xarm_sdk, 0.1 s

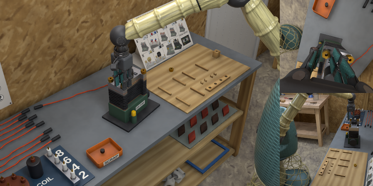R 783 118 242, 0 0 -100, 97 -22 0, 34. Camera 92 1217 1197, 38 -69 -62, -88 -48 -1
arm.set_servo_cartesian([782.8, 118.3, 241.8, -179.9, 0.2, 77.0])
arm.set_gripper_position(258)

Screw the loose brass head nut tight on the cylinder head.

arm.set_servo_cartesian([783.0, 118.2, 241.6, -179.9, 0.2, 104.0])
